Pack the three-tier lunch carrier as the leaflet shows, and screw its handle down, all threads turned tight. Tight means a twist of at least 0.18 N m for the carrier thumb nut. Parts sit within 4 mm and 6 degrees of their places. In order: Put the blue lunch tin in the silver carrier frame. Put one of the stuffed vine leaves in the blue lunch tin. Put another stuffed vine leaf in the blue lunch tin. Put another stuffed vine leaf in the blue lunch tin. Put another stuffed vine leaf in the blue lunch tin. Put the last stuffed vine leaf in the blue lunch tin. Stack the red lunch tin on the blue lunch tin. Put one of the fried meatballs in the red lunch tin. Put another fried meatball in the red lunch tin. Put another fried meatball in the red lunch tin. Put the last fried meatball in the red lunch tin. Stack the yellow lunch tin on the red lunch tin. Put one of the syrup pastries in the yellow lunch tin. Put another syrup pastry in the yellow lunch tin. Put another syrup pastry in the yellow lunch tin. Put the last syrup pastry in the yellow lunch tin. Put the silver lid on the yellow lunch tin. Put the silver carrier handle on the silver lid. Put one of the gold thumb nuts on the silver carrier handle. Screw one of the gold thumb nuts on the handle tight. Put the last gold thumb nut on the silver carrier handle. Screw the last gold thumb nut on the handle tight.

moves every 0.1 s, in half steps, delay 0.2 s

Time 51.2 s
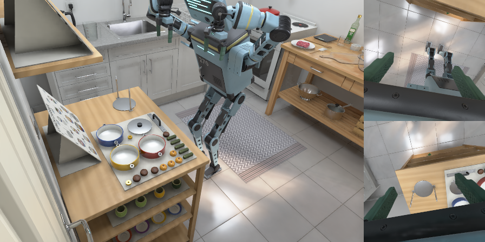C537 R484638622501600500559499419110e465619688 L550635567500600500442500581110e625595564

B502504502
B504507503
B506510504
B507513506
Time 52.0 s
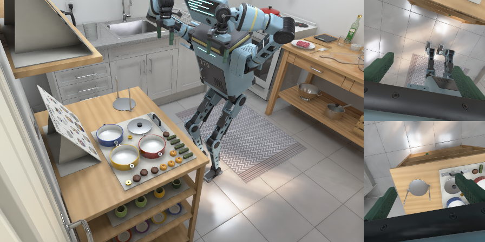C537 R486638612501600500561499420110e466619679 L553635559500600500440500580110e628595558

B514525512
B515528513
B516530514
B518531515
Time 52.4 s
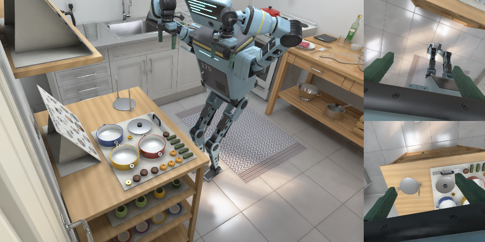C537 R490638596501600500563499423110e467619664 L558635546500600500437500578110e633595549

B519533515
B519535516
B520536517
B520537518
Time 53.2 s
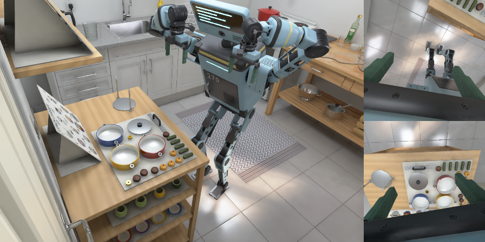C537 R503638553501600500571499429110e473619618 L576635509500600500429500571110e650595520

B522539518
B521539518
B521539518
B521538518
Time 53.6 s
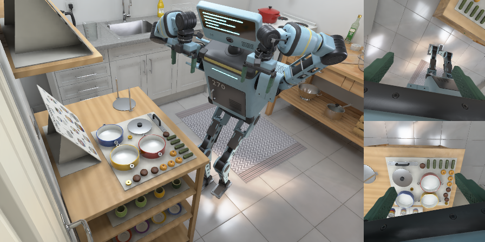C537 R512638529501600500575499433110e479619593 L588635490500600500426500567110e661595505

B521537518
B520536517
B519535516
B518534515
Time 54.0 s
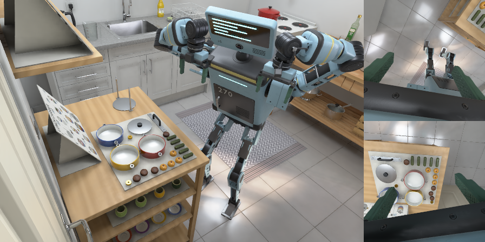C537 R523638506501600500578499438110e486618568 L601635471500600500422500562110e673595490

B518532515
B517530514
B515527513
B514525512
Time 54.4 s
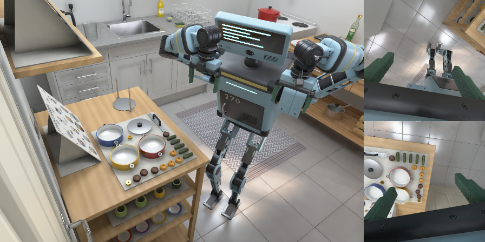C537 R533638487501600500581499441110e493618547 L612635456500600500419500559110e684595478

B513523511
B512521510
B510519509
B509516507
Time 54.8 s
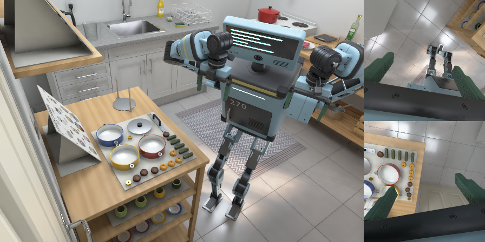C537 R541638473501600500583499444110e500618531 L621635445500600500417500556110e692595469

B507513506
B506510505
B504507504
B503504502
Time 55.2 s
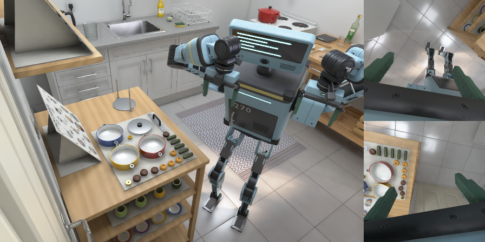C537 R546638465501600500584499446110e504618520 L627635438500600500416500554110e698595464

hold
hold
hold
hold
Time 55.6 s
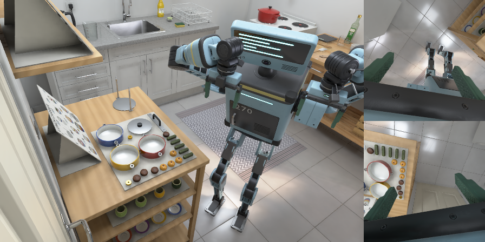C537 R547638462501600500585499447110e505618517 L628635436500600500416500554110e700595462

hold
hold
hold
R496502500499504498500
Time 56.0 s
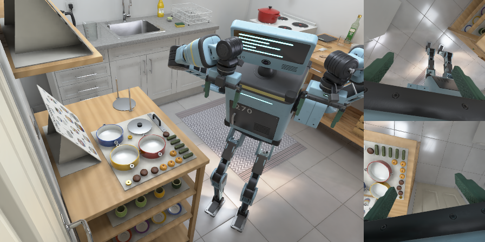C537 R547638463501600500585499447110e505618517 L628635437500600500416500554110e700595462

R489504497499510498500
R483506493500516496500
R476508492499524494500
R469512491499530494500e480520506
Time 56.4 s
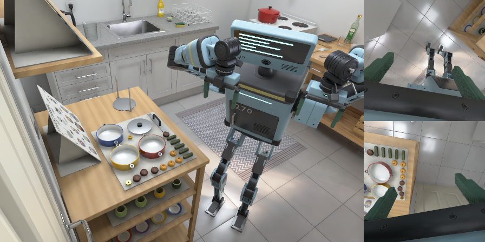C537 R546638462502600500582498442110e504619518 L628635437500600500416500554110e700595462

R461514491498536492500e476526506
R455518487497542490500e473528509
R448522486499548489500e472528515
R442528487501554488500e470532516
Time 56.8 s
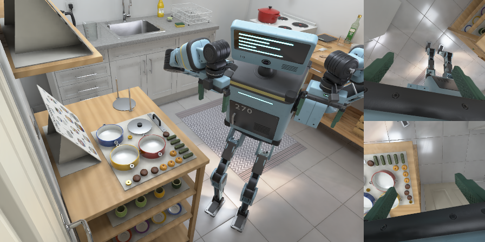C537 R538641460508600497565493424110e500623519 L628634437500600500416500554110e700595462

R435530491503558487500e468532521
R428536492503564487500e465540525
R423540495504570487500e465544525
R418544497506574486500e465546529
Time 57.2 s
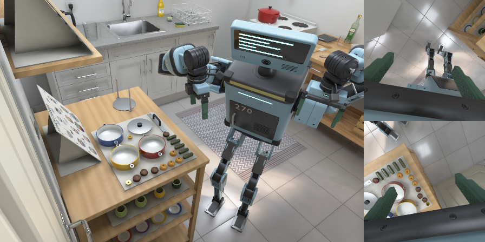C537 R525647457515599494526490404110e493630523 L628635436500600500416500554110e700595462

R411550503508576485500e467542537
R407558507511580486500e468546539
R404560514511584487500e470548538
R403562521511586487500e472546546
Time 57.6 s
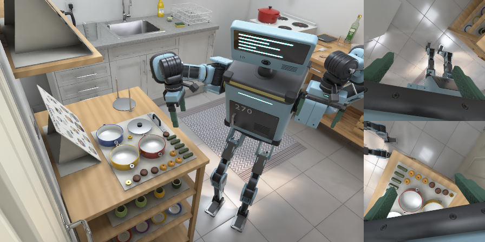C537 R506658457521597489468496405110e486640530 L628635436500600500416500553110e700595462

R402568528513588486500e474544554
R402574537515588486500e476544555
R401576544516588487500e479544551
R403570552517588489500e484538556
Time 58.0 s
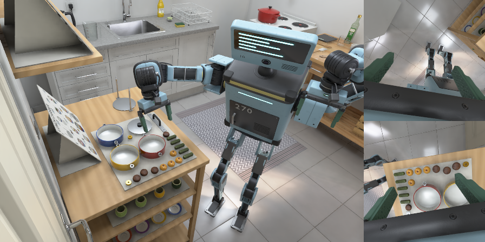C537 R484673462523596484417511446110e479650540 L628635437500600500416500554110e700595462

R406574562520588490500e487538554
R409570567519586493500e491534556
R414570573517584494500e492530558
R419568580518582495500e495524561
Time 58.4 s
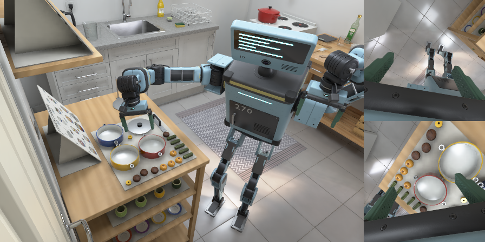C537 R463688474520597483403522512110e476659551 L628634437500600500416500554110e700595462

R424562584519580497500e499524555
R431558585517576498500
R437552584515572499500
R443546586514568502500
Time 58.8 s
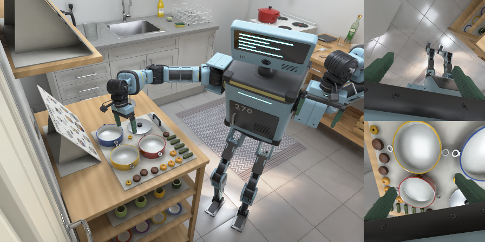C537 R445703492514598486430520569110e474665564 L628634437500600500416500554110e700595462

R448540583513562503500
R455536579513556503500
R461530574513552503500
R468524568511546503500
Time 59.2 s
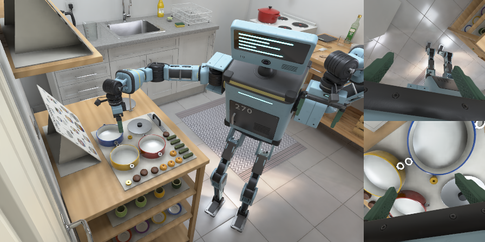C537 R432713510507599491473511596110e475667575 L628635437500600500416500554110e700595462

R472518559509538504500
R477514552507532505500
R482512543506526504500
R487508531505520502500
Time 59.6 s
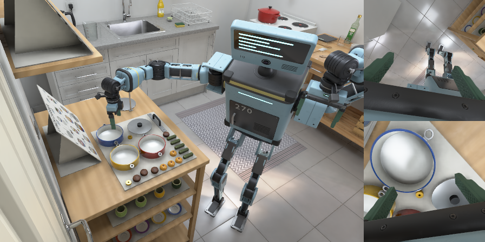C537 R425718524503600497506503600110e476667582 L628635437500600500416500554110e700595462

R492506520504514503500
R497504511
hold
hold
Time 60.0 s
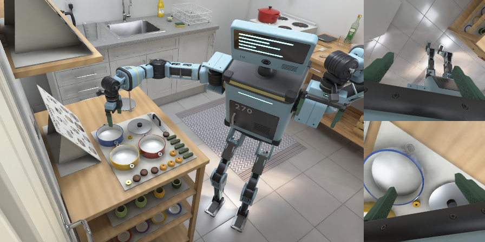C537 R423720531500600500520500598110e477667586 L628635437500600500416500554110e700595462

R499510498500500500460
R496520497500500500460
R495526494500500500460
R495526494500500500460
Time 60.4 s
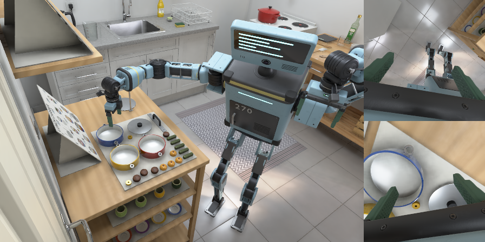C537 R422722531500600500520500598097e477667586 L628635437500600500416500554110e700595462

R495526496498500501460
R497526499498500501460
R500526500500500500473
R500526500
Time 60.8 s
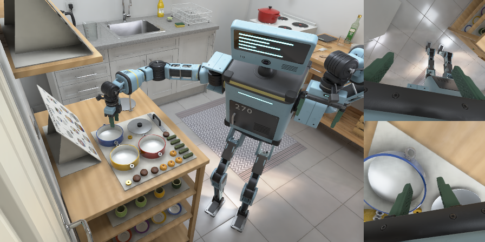C537 R421727530500600499520501598040e477669584 L628635436500600500416500554110e700595462

R499526498
R500524500
R500514500
R500504500
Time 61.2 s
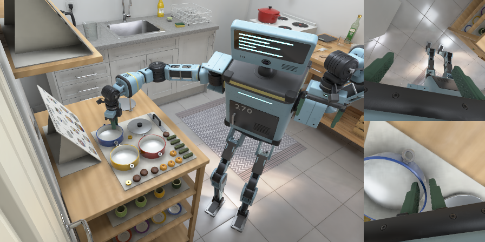C537 R421733530500600499520501598020e477671583 L628635436500600500416500554110e700595462

hold
hold
R500500500500500500480
hold
hold
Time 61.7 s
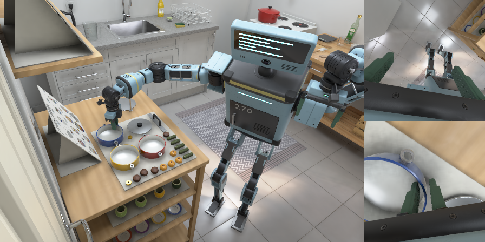C537 R421734530500600499520501598020e477671583 L628635437500600500416500554110e700595462

hold
R500496500
R500480500
R499458503
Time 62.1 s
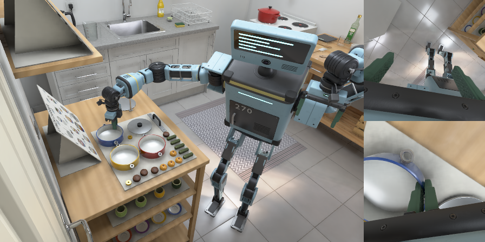C537 R421734530500600499520501598005e477671583 L628635437500600500416500554110e700595462

R499434512
R502418526
R502414544499498498500
R503420559499496498500
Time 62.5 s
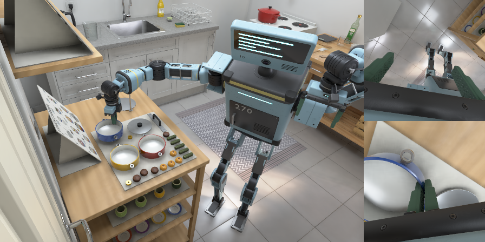C537 R421724532500600500519500598005e477669585 L628635436500600500416500554110e700595462

R503430571
R502436578498498501500
R502444582498498501500
R504450586500498500500
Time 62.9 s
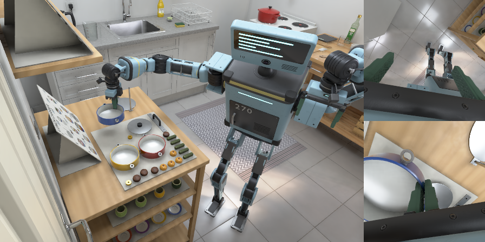C537 R422707545501600500517500598005e479663594 L628635437500600500416500554110e700595462

R503456589500496500500
R502458591
R503462593500498500500
R504468595500498500500
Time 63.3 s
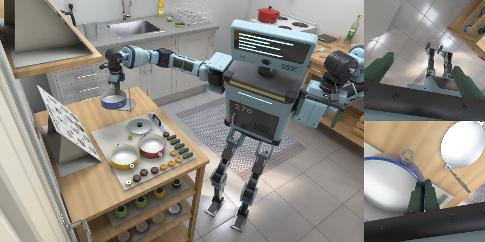C537 R422696565500600499515501599005e484659605 L628635436500600500416500554110e700595462

R504472595500498500500
R503476597500498500500
R503482597500498500500
R504488599500498500500e524496528
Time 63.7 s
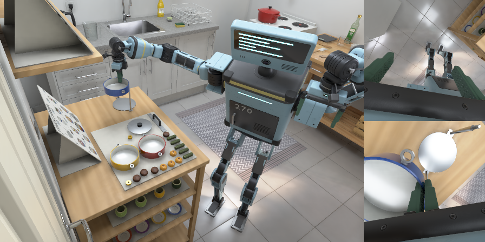C537 R422689586500600500513500599005e490656614 L628635437500600500416500554110e700595462

R503496597498498501500e522500525
R503506589498498501500
R502518562500498500500
R501526533
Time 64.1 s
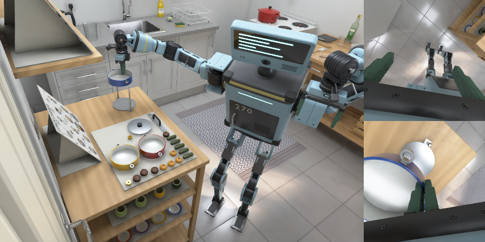C537 R423688608500600499511501599004e495655621 L628635436500600500416500553110e700595462

R499518512
hold
hold
hold
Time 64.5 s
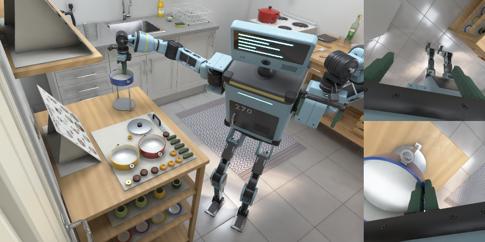C537 R423692614500600500511500599004e498654623 L628635437500600500416500554110e700595462

R502516499
R502534499
R500540500
R500538500
R502536499
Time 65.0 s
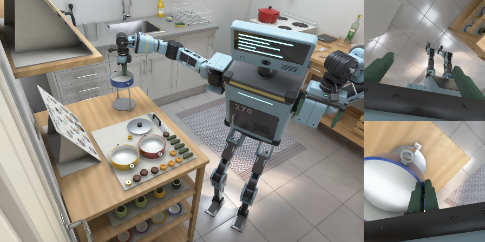C537 R423696614500600500511500599004e499655624 L628635437500600500416500554110e700595462

R500534500
R500532500
R500528500
R500516500
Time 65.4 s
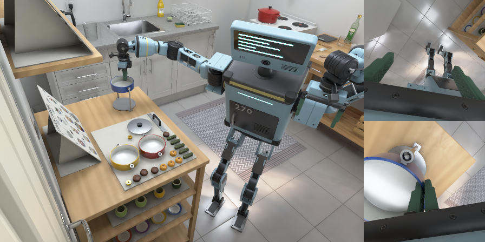C537 R423704614500600500511500599004e499655625 L628635437500600500416500554110e700595462

hold
hold
R502498499
hold
R500502500
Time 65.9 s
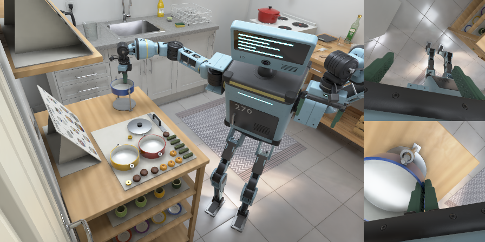C537 R423709614500600499511501599004e500656625 L628635437500600500416500554110e700595462

R500518500
R500538500
R500560500498502501500e498514501
R501576497e496520500
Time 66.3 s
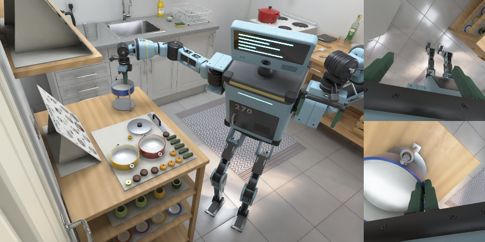C537 R423710614500600500511500599004e500656625 L628635437500600500416500554110e700595462

R501578497
R500572500
R500556500
R500534500
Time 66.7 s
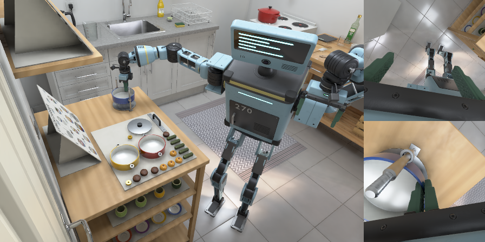C537 R423726614500600499512501599004e499659625 L628634437500600500416500554110e700595462

R500514500
hold
hold
hold
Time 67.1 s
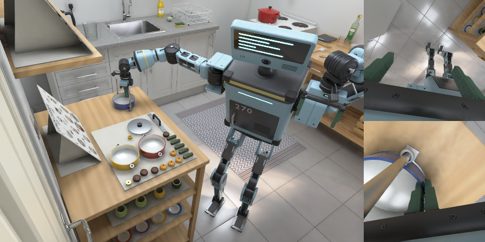C537 R423735614500600499512501599004e498660624 L628635437500600500416500554110e700595462

R502500499500500500516
hold
hold
hold
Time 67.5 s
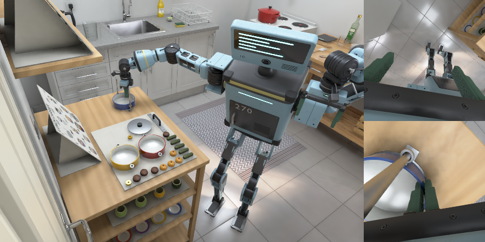C537 R423735614500600499512501599013e498660624 L628635437500600500416500554110e700595462

R498490501
R498470501
R506450495500498500500
R517432480500496500500
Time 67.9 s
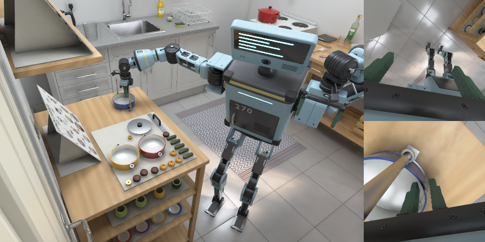C537 R423733614500600499512501599020e498660624 L628635437500600500416500554110e700595462

R531432459500494500506e525488523
R547450438500490500500e529494526
R556466424499488498500e527494522
R560476420499488498500e523492518
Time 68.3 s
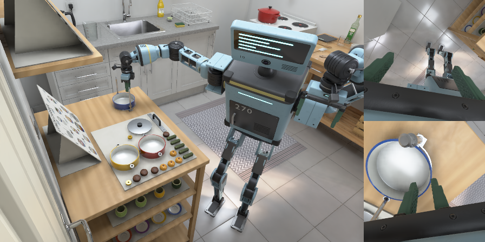C537 R428720608499600499508501600026e502657628 L628635436500600500416500553110e700595462

R562484419499488498500e518494513
R563488418499486498500e511496508
R563492416499486498500e504498503
R563494416500486500500e496502497
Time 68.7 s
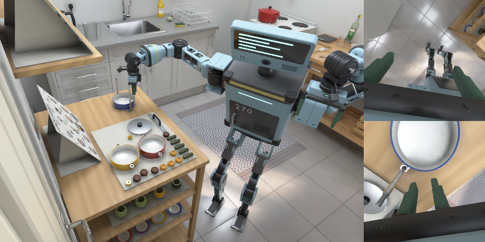C537 R442714590500600499498501600026e507655632 L628635437500600500416500554110e700595462

R563496416499486498500
R563496416499486498500
R563498416499486498500
R563500416499486498500e474508480
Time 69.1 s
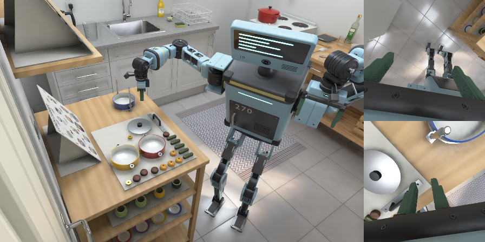C537 R456713572500600499488501599026e507655632 L628635437500600500416500554110e700595462

R562502419499486498500e468512474
R562502419500484500500e463512467
R561502417500484500500
R561504417499486498500
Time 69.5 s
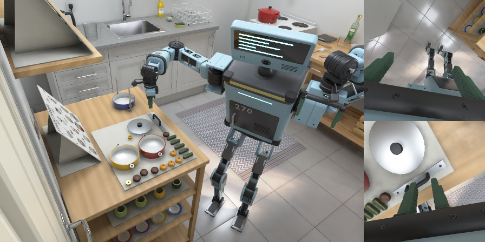C537 R470713554500600499477501597026e501656627 L628635437500600500416500554110e700595462

R562506419499486498500
R562506419500486500500
R562508419500486500500
R562508419499486498500
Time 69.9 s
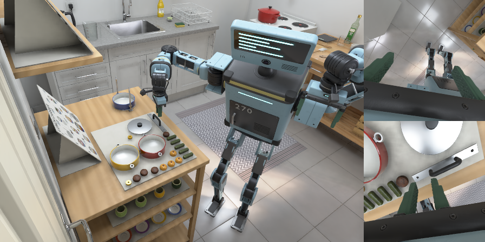C537 R484714536500600499466501594026e491658616 L628635436500600500416500554110e700595462

R562510419499486498500
R562512419498486501500
R562514419498486501500e468520395
R562516419500488500500
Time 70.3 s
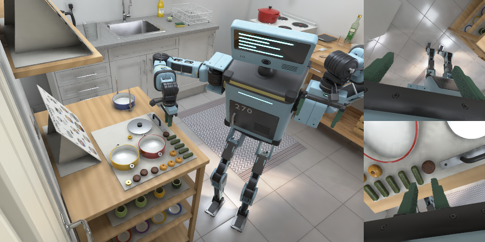C537 R498716518501600500456501590026e480663597 L628635437500600500416500554110e700595462

R560518420500488500500
R557524423499488498500
R548528435499492498500
R532528457500494500500
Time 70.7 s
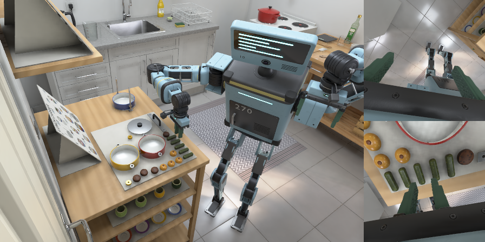C537 R512719501501600500447501585026e475668572 L628635436500600500416500554110e700595462

R518522477
R507510492498498501500
hold
hold
